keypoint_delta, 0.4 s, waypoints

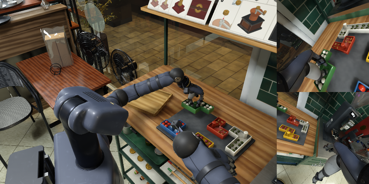R 189 671 438, 0 100 0, 95 0 31, 96, tips 15 -12 123, 21 106 124, 4 106 125, -13 107 122, -28 104 102. L 251 817 947, 0 100 1, -99 0 -15, 7, tips 15 -34 124, 24 -56 126, 6 -56 126, -10 -43 56, -22 -42 51. Base. Camera 1761, -4 60 80, 100 7 0

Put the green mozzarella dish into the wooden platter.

R499500500 L437500549510500504496499505t501483494i498509496m499510495r500499500l501502502 B500500500
